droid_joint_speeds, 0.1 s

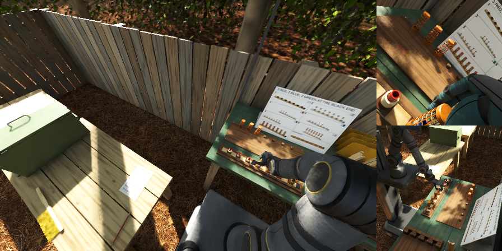R joints -9 17 -12 137 -16 -13 17, 448 3 76, 4 0 -100, 100 0 4, 17, tips 12 23 104, 20 52 105, 6 53 105. Torso joints 578. Base. Camera 3 198 726, 55 33 -77, 52 -86 0

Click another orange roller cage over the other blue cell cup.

[0.03, -0.10, 0.03, 0.00, -0.05, 0.10, 0.03, 0.98, -0.003, -0.050, 0.017, 0.008, 0.016, 0.001, -0.003, 0.019, 0.008, 0.000, 0.000, 0.000, 0.00]
